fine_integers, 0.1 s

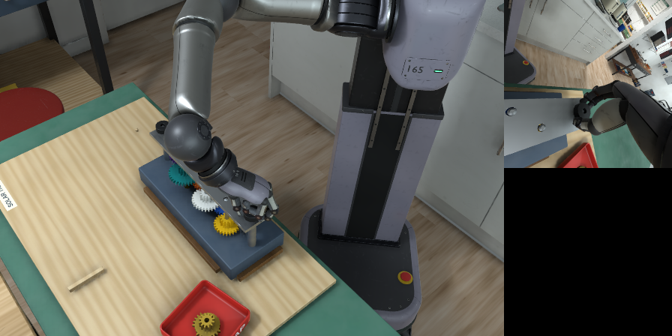R 455 -307 1009, -1 -1 -100, 3 100 -1, 23, tips 12 22 104, 21 57 106, 5 58 105, -8 34 51. Base. Camera 1011 -240 1730, -67 -8 -74, -13 99 1
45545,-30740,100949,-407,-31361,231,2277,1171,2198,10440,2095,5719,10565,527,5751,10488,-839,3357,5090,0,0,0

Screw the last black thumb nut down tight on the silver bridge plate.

45401,-30771,100919,-9252,-30010,175,833,1376,3478,10091,1937,4851,10357,467,5223,10341,-841,3360,4950,7,-2,-4
